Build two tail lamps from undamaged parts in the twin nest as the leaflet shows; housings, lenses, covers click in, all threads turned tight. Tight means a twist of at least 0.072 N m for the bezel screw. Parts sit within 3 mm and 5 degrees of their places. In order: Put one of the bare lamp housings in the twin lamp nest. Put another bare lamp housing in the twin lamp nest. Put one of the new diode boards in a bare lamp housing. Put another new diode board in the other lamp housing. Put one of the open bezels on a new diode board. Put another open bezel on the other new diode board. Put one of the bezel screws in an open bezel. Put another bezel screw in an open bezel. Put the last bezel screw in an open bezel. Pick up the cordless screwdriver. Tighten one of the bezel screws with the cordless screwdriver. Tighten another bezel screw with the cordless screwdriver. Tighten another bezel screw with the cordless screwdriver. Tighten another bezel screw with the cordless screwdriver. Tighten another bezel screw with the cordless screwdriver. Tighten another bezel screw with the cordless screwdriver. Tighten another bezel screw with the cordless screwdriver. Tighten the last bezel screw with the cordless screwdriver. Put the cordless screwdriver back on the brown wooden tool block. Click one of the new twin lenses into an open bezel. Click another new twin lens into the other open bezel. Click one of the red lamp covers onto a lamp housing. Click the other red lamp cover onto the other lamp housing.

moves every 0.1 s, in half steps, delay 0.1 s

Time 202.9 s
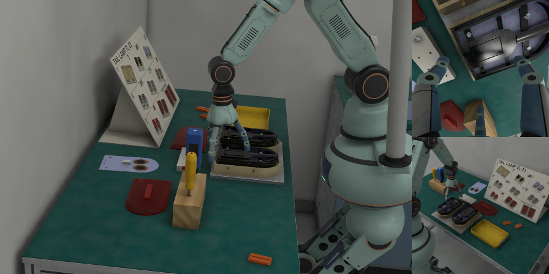C524 R525698671510599499556494417142t500420648i569540648m427542646e572567680

Rt500498499
R499500502500502500500t500506501i496497500m507496501
R497500505502508501500t500514500i490494500m511493500
R495500508502516501500i490494500m510494500
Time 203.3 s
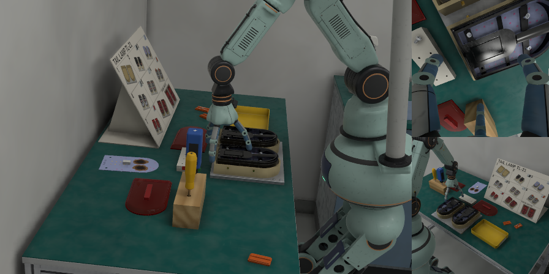C524 R524698671510600499553494416136t500424647i566538647m435538647e572567680

R489500517502530501500t500509499i491495499m509495499
R484500525503542502500t500505500i491495500m510494500
R478500531505552503500t500505500i490494500m510494500
R475500534505560503500t500505500i490494500m511494500
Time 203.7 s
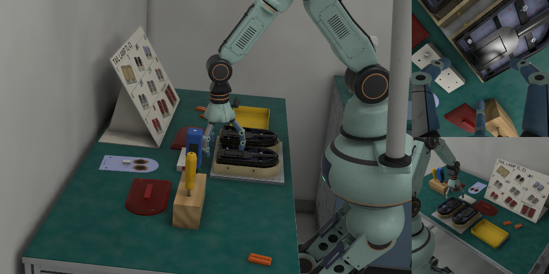C524 R521698676508600499526497404111t500434647i554531647m447531647e571568682

R477500535505562503500t500506500i490494500m511494500
R477500535505560503500t500507500i490494500m511494500
R474500536505560503500t500508500i490494500m511494498
R476500537503560502500t500509500i490494496m510494494
